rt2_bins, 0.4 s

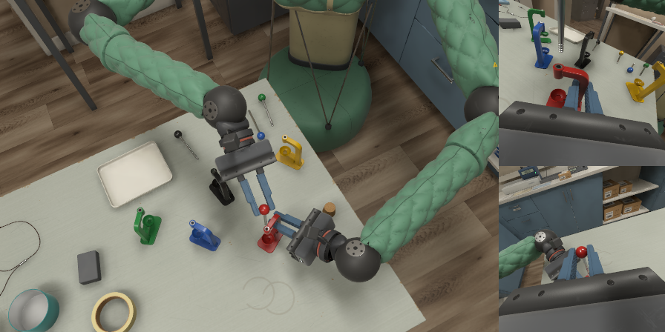R 945 34 216, 74 53 -41, 59 -81 0, 20. L 912 50 63, -34 -88 -34, -93 36 0, 12. Camera 1240 146 1010, -42 -18 -89, -25 97 -8

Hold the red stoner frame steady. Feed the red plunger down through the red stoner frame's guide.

0 128 128 124 129 125 128 255 128 128 128 128 128 128 255
